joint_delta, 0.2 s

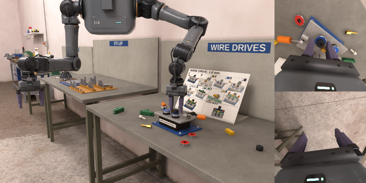R joints -2 0 17 102 10 -98 113, 407 -367 137, 4 1 -100, 65 -76 2, 94. L joints 51 58 -82 89 -63 -19 -92, 413 380 114, 0 0 -100, -45 -89 0, 39. Torso joints 633. Base. Camera 1516 224 442, -98 -4 -21, -3 100 -1

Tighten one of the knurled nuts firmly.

L500500500500500500500461 B500500500
